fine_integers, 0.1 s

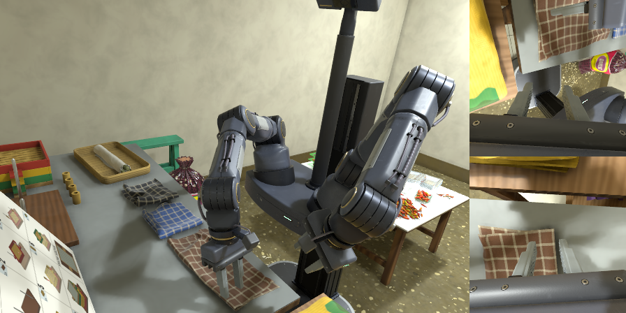R 538 237 830, -4 24 -97, 99 13 -1, 34. L 407 322 920, -9 -53 -85, -14 -83 53, 45. Base. Camera 904 676 1390, -57 -72 -39, -80 59 7
53844,23745,82979,-19453,-22062,-2281,3377,40739,32248,91976,25721,-2175,-600,4479,0,0,0

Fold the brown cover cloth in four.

53768,24322,81385,-19425,-22224,-2148,3377,40737,32238,91979,25721,-2175,-602,4479,2,3,1
